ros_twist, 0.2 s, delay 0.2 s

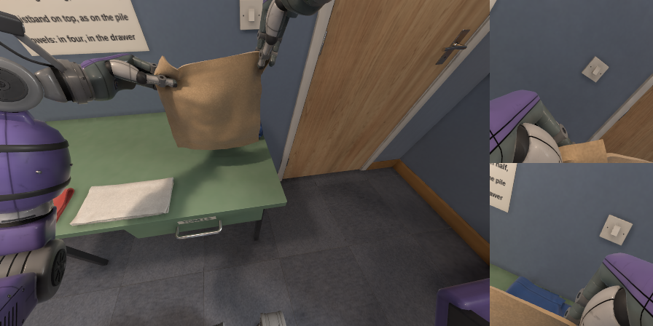R 563 -104 1133, 17 26 -95, 98 1 17, 0, tips 14 38 126, 19 51 126, 4 50 126, -12 47 122. L 561 90 1102, 0 -95 -31, -100 0 0, 0, tips 14 -39 125, 20 -52 126, 3 -51 126, -12 -45 121. Base. Head -9 49. Camera 182 -12 1245, 65 -10 -75, -15 -99 0

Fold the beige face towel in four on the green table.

right_twist: {linear: {x: 0.000, y: 0.000, z: 0.000}, angular: {x: 0.00, y: 0.00, z: 0.00}}
right_gripper: {position: 0.000}
right_thumb: {thumb_x: 0.000, thumb_y: 0.000, thumb_z: 0.000}
right_index: {index_x: 0.000, index_y: 0.000, index_z: 0.000}
right_middle: {middle_x: 0.000, middle_y: 0.000, middle_z: 0.000}
right_ring: {ring_x: 0.000, ring_y: 0.000, ring_z: 0.000}
left_twist: {linear: {x: 0.000, y: 0.000, z: 0.000}, angular: {x: 0.00, y: 0.00, z: 0.00}}
left_gripper: {position: 0.000}
left_thumb: {thumb_x: 0.000, thumb_y: 0.000, thumb_z: 0.000}
left_index: {index_x: 0.000, index_y: 0.000, index_z: 0.000}
left_middle: {middle_x: 0.000, middle_y: 0.000, middle_z: 0.000}
left_ring: {ring_x: 0.000, ring_y: 0.000, ring_z: 0.000}
cmd_vel: {linear: {x: 0.000, y: 0.000}, angular: {z: 0.00}}
head: {pan: 0.00, tilt: 0.00}
